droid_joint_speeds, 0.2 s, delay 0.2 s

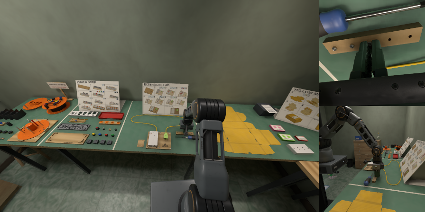R joints 9 46 98 0 37 -2, 532 -74 27, 0 0 -100, 11 99 0, 6. Torso joints 508. Base. Camera 24 162 745, 75 -4 -66, -6 -100 0

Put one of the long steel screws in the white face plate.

[-0.52, -0.33, 0.44, 0.01, -0.11, 0.51, 1.00, 0.000, 0.000, 0.000, 0.00]
